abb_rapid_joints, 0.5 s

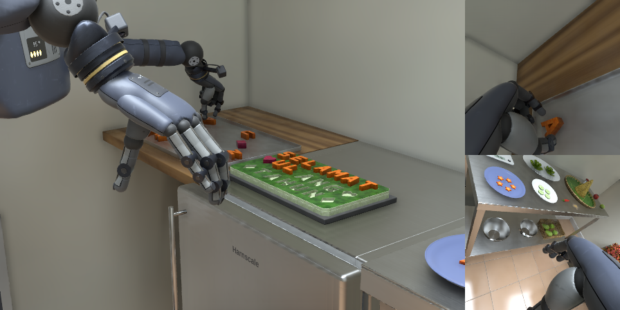R joints -6 104 2 122 75 -49 43, 473 -386 252, 0 0 -100, 100 0 0, 96, tips 15 -12 123, 21 106 124, 4 106 125, -13 107 122, -28 104 102. L joints -40 53 46 76 35 -57 33, 222 803 35, -16 7 -99, -43 -90 1, 19, tips 15 -23 124, 15 -71 125, 6 -43 74, -10 -40 66, -21 -39 60. Torso joints 773. Base. Camera 696 -1068 510, -20 93 -30, 98 21 -2
T_ROB_R: MoveAbsJ [-5.9,103.9,1.9,121.7,75.0,-49.3,43.0], vmax, fine, tool0;
T_ROB_R: g_MoveTo 96.0;
T_ROB_R: Set_thumb [14.9,-12.0,123.1];
T_ROB_R: Set_index [21.1,105.7,124.2];
T_ROB_R: Set_middle [3.9,106.3,125.3];
T_ROB_R: Set_ring [-12.5,106.7,121.6];
T_ROB_R: Set_little [-28.2,104.4,102.2];
T_ROB_L: MoveAbsJ [-39.6,53.5,46.1,76.0,35.3,-56.5,33.4], vmax, fine, tool0;
T_ROB_L: g_MoveTo 19.2;
T_ROB_L: Set_thumb [14.7,-22.7,124.3];
T_ROB_L: Set_index [15.0,-70.6,125.5];
T_ROB_L: Set_middle [6.4,-43.2,73.8];
T_ROB_L: Set_ring [-10.1,-40.4,65.8];
T_ROB_L: Set_little [-21.1,-38.9,59.8];
Set_torso [773.2];
Set_base [0.0,0.0,0.0];

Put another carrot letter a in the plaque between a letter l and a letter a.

T_ROB_L: MoveAbsJ [-38.6,53.0,44.6,75.1,34.6,-55.2,33.7], vmax, fine, tool0;
T_ROB_L: g_MoveTo 9.9;
T_ROB_L: Set_thumb [15.4,-30.7,122.8];
T_ROB_L: Set_index [15.7,-61.8,124.0];
T_ROB_L: Set_middle [6.5,-43.1,71.4];
T_ROB_L: Set_ring [-10.0,-40.4,63.5];
T_ROB_L: Set_little [-21.3,-39.9,57.1];
Set_base [-0.2,0.0,0.0];
